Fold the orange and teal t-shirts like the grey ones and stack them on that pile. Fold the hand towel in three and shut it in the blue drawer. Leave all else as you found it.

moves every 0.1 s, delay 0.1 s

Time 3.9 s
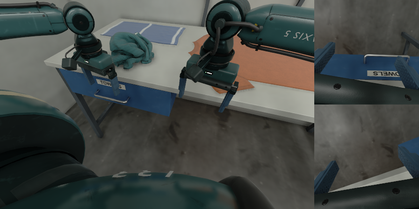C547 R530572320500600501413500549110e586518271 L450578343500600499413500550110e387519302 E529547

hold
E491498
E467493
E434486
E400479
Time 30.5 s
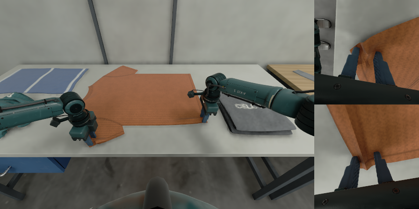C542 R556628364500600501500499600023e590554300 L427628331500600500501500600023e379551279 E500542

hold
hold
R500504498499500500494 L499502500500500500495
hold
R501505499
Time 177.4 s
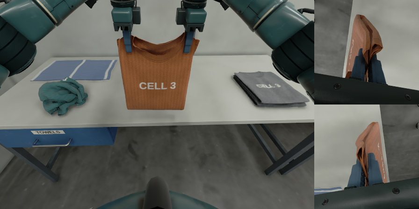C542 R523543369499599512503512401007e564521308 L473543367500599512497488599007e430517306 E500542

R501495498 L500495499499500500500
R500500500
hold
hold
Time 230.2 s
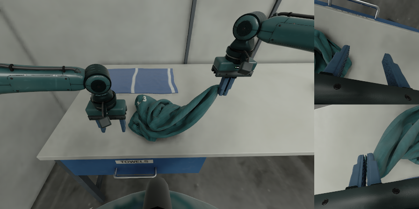C542 R558574349499600500400499497004e604520290 L457600325500600500400500495061e393529293 E500542

L498499499
L500500500
hold
hold
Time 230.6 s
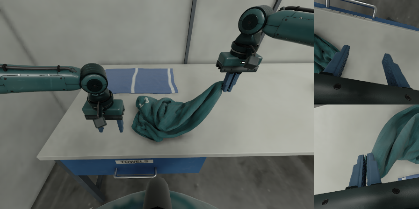C542 R560572350500600500400500497004e605520289 L456600324500600500400500498061e391529292 E500542

hold
hold
hold
hold
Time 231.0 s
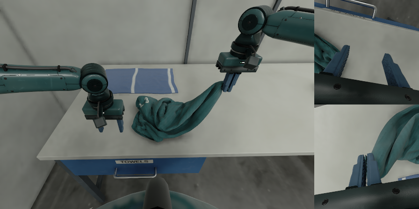C542 R560572350500600500400500497004e605520289 L456600324500600500400500497061e391529292 E500542

hold
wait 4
Le501496500
R500496500e499493499 L500496500e501492500
R500488500e499486499 L500488500e501487500
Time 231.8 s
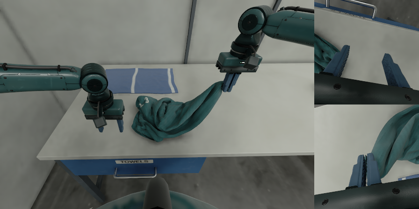C542 R560572349500600500400500497004e605520289 L456600324500600500400500497061e391528292 E500542

R500480500e500482500 L500480500e500483500
R500475500e500479500 L500475500e500479500
R501476500e500478500 L500476500e500478500
R500479500e500479500 L499479500e500479500
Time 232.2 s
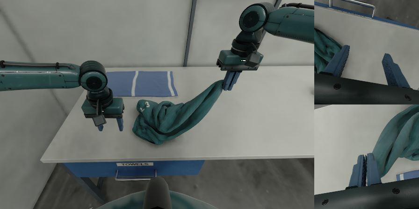C542 R560571350500600500400500497004e604520289 L456598324500600500400500498061e391528292 E500542

R500479500e500479500 L499480500e500479500
R500479500e500479500 L500480500e500479500
R500478500e500479500 L500479500e501479501
R500479500e500478500 L500479500e501479501
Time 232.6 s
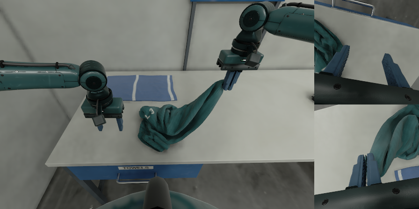C542 R560570350500600500400500497004e604520289 L456598324500600500400500498061e391528291 E500542

R500482500e500478500 L500481500e501480501
R500487499e500483500 L500487500e501483501
Re501493500
hold
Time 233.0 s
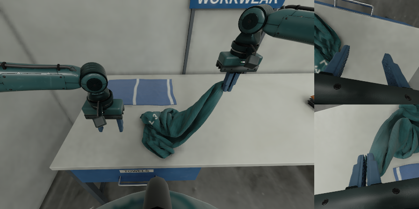C542 R560572349500600500400500497004e604519289 L456600324500600500400500497061e391528292 E500542

hold
hold
hold
hold
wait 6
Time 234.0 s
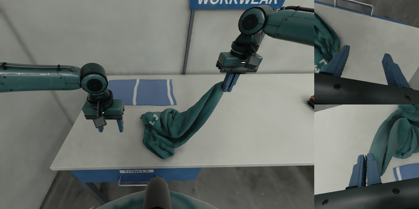C542 R560572349500600500400500497004e605519289 L456600324500600500400500497061e391527292 E500542

R488486504505500500500 L488495496503505501500
R477471508510500500500 L475490492507511502500
R471463508512500500500 L468487489509514503500
R471464508512500500500e488481502 L469488489508514503500
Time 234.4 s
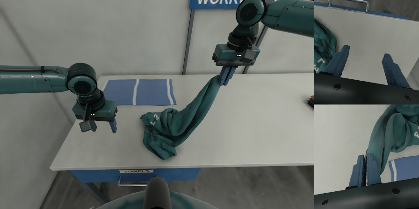C542 R554564352500600509400500497004e603517289 L449597322499600507400498508061e386527287 E500542

R473466509512500500500e486480502 L471488490508514503500
R473466509511500501500 L470488491508514503500
R472465508511500501500 L470488490508513503500
R472464508512500500500 L470488490509513503500
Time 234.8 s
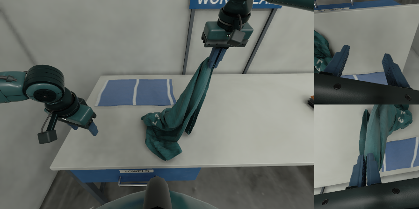C542 R542549355499597526400500497004e597509290 L436592318498598521404492528061e375527272 E500542

R472465509512500500500 L471488490509514503500
R473464509512500501500 L473489490508513503500
R478463509513500501500e485481498 L483493494504508502500
R484461510514500500500
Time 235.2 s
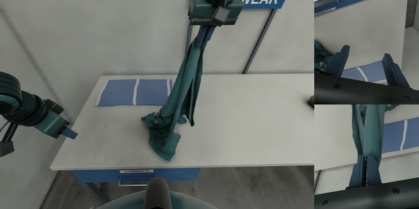C542 R530534359499591542400500497004e590502292 L424587313499594534412484544061e366532253 E500542

R487461511514501500500 L500500500500500501500
R486461510514500501500
R486459509514500501500 L500500500
R486459509514500500500e487485494
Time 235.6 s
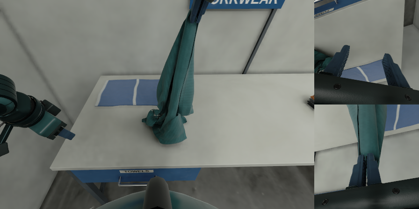C542 R524517363498580560400500497004e585496290 L424587313499594534412483545061e365533250 E500542

R486460510514500500500e486485494
R486460510514500501500e487486494
R486459509514500501500
R487459509514500500500
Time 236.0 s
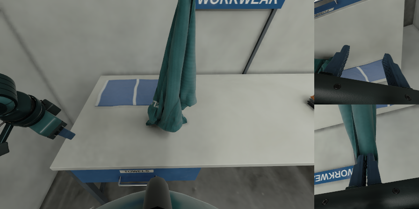C542 R518500367498566575400500498004e579489288 L424587313499594534412483545061e365533251 E500542

R486458509514500500500
R486459508514500501500
R489457506515500501500e488489493
R494456504515500500500e491489491
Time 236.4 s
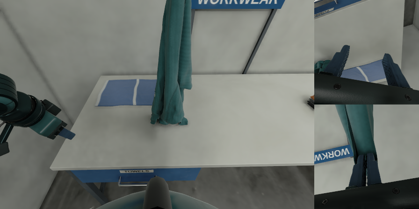C542 R512482371498550587400500498004e572485286 L424587313499594534412483545061e365533251 E500542

R496456503515500500500e491490492
R495457503514500501500e491492493
R495456503514500501500e489492494
R495456502514500500500e489493494
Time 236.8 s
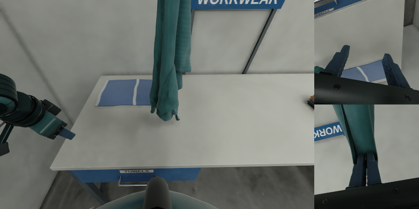C542 R510463372498531595400500498004e567481283 L424587313499594534412483545061e365533251 E500542

R495455502515500500500e488494495
R495455502515500500500e487495495
R495456502515500501500e485495495
R495459501514500501500
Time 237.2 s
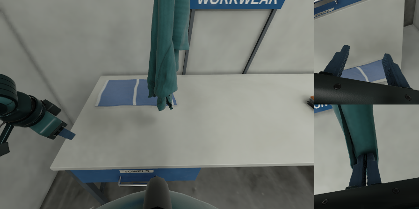C542 R508444373498510599400500498004e561478281 L424587313499594534412483545061e365533251 E500542

R497474500509500500500
R499490500
hold
hold
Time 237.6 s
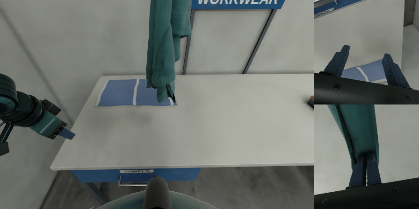C542 R507435373498500600400500498004e557477280 L424587313499594534412483545061e365533251 E500542

hold
hold
hold
hold
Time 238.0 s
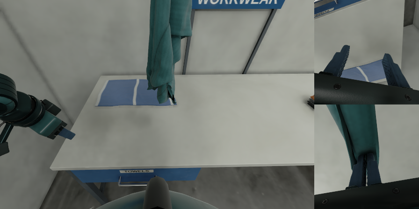C542 R507435373498500600400500498004e557477280 L424587313499594534412483545061e365533251 E500542

hold
R500500500 E499495
E495475
E490445
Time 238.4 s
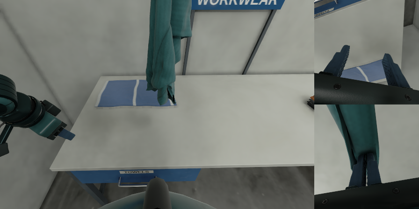C541 R507435373498500600400500498004e557477280 L424587313499594534412483544061e365533250 E500541

E485418
E483407
E485418
E490447
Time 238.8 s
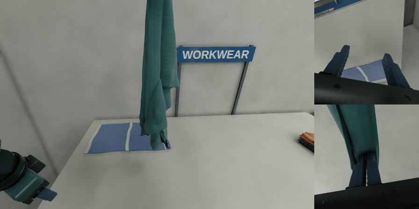C523 R498443371492500600400500492004e554485281 L419595306497594534410483539061e364541240 E497523

hold
hold
hold
hold
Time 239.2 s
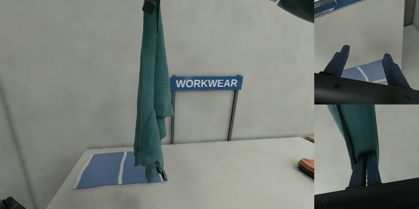C515 R495446371489500599401500489004e552489282 L417599304496594534409483537061e363545236 E495515

hold
hold
hold
hold
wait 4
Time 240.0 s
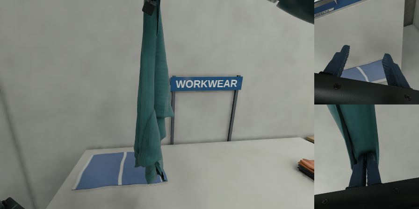C515 R495446371489500599401500489004e552489282 L417599304496594534409483537061e363545236 E495515

hold
hold
hold
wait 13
R501504496496500504500
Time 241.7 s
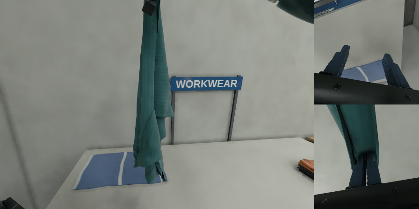C515 R495446371489500599401500489004e552489282 L417599304496594534409483537061e363545236 E495515

R503508492493501508500
R504509490491502509500
R504509490491503509500
R503509490490503509500
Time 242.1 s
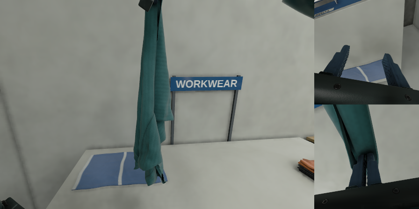C515 R496450368491509599401489492004e553488281 L417599304496594534409483537061e363545236 E495515

R503509490491503509500
R503510490491502509500
R503510490491502508500
R503509491491502509500
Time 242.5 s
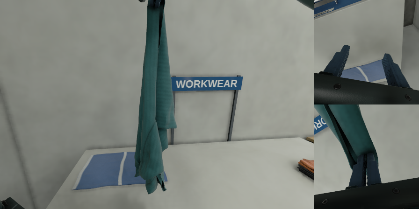C515 R497454363492522597403475497004e553488281 L417599304496594534409483537061e363545236 E495515

R502509491491502509500
R503510490490503509500
R503510490490503509500
R503509490491502509500
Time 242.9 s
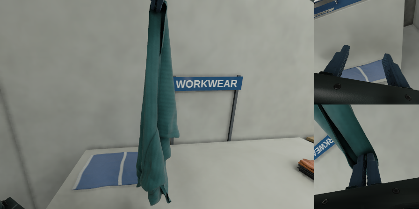C515 R498458359492534594407463505004e554487280 L417599304496594534409483537061e363545236 E495515

R503509490491502508500e503498497
R503509491492504508500
R502508492494506509500
R501508492494507509500
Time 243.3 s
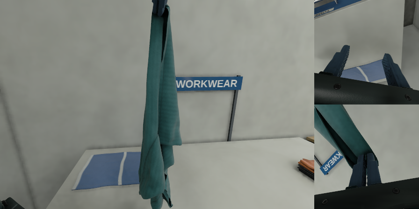C515 R499462355491544589413452515004e555487279 L417599304496594534409483537061e363545236 E495515

R502507492494507509500
R503507492494507509500
R503507492494507509500
R503507493494507509500
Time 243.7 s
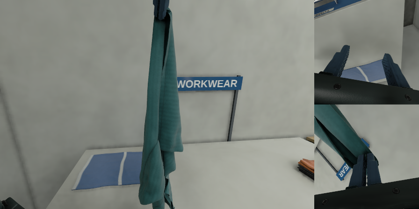C515 R500466352493551586423443528004e555487279 L417599304496594534409483537061e363545236 E495515

R502507493494507509500
R502508492494507509500
R502508492494507509500
R503507492494507509500
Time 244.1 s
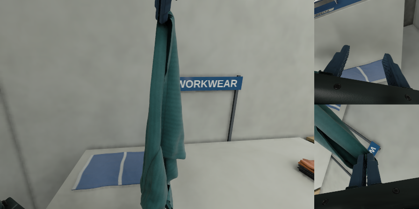C515 R501469349494557582435436541004e555487279 L417599304496594534409483537061e363545236 E495515

R503507493494507508500
R502507493494507509500
R501508492494507509500
R502508492494506509500e505499498
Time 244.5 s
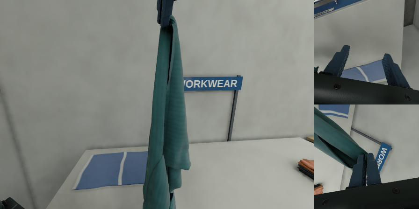C515 R502472345494564577449432553004e556487280 L417599304496594534409483537061e363545236 E495515

R503507492494506509500
R502506492494507509500
R501507493494507508500
R501505495
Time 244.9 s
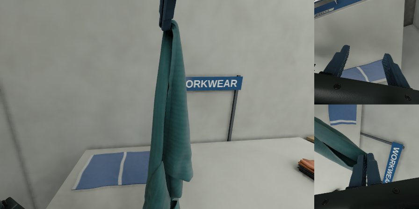C515 R503475342493570571463432563004e558487279 L417598304496594534409483537061e363545236 E495515

R501501498499501502500
hold
hold
hold
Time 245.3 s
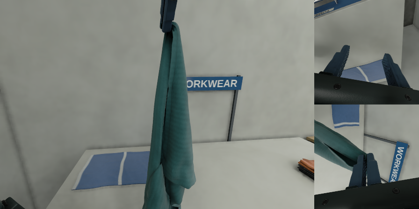C515 R503476341492571570467432565004e558487280 L417598304496594534409483537061e363545236 E495515

hold
hold
hold
hold
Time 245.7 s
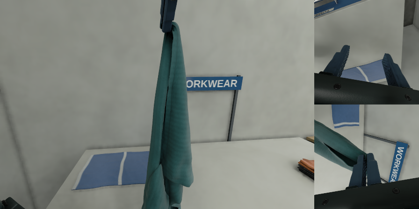C515 R503476341492571570467432565004e558487280 L417598304496594534409483537061e363545236 E495515

E498510
E494532
E489554
E488561
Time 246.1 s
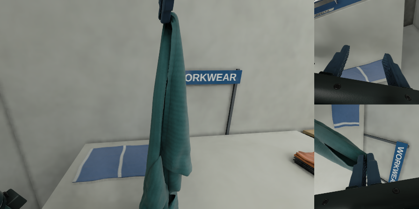C519 R501474342491571570466432565004e558485280 L416597303495594534408483536061e363543234 E494519

E491546
hold
hold
hold
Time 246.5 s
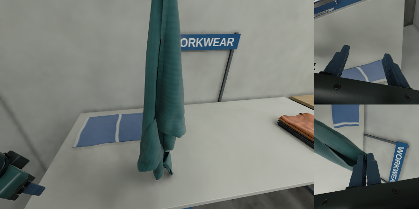C530 R497470342488571570463432563004e556481284 L413592300494594533407483532061e363538230 E492530

hold
hold
hold
hold
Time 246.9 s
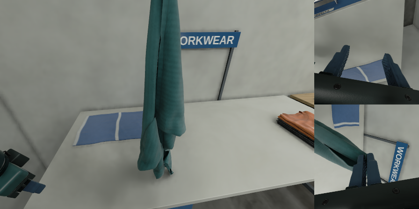C530 R497470342488571570463432563004e555480284 L413592300494594533407483532061e363538230 E492530

hold
hold
hold
hold
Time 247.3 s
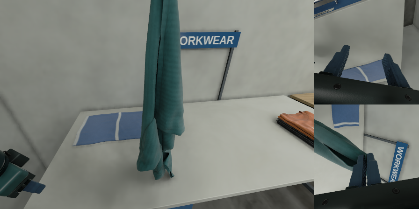C530 R497470342488571570463432563004e555480284 L413592300494594533407483532061e363538230 E492530

hold
hold
hold
hold
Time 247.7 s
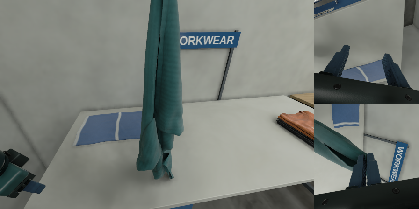C530 R497470342488571570463432563004e556480284 L413592300494594533407483532061e363538230 E492530

hold
hold
hold
hold
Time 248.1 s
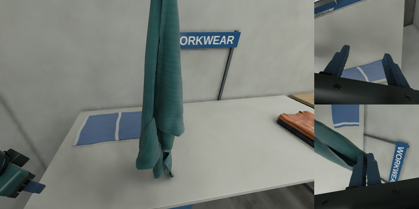C530 R497470342488571570463432563004e556480284 L413592300494594533407483532061e363538230 E492530

hold
hold
hold
hold
hold
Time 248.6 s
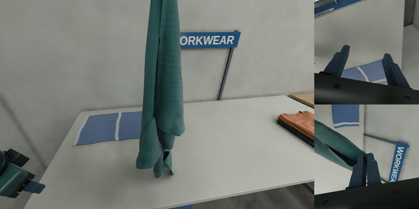C530 R497470342488571570463432563004e556480284 L413592300494594533407483532061e363538230 E492530

hold
hold
hold
hold
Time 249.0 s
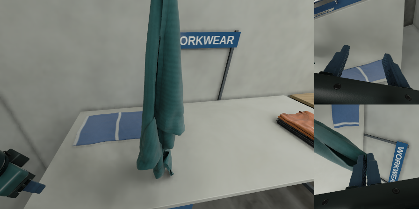C530 R497470342488571570463432563004e556480284 L413592300494594533407483532061e363538230 E492530

hold
hold
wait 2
L509508506505501497500
L518516513509502494500
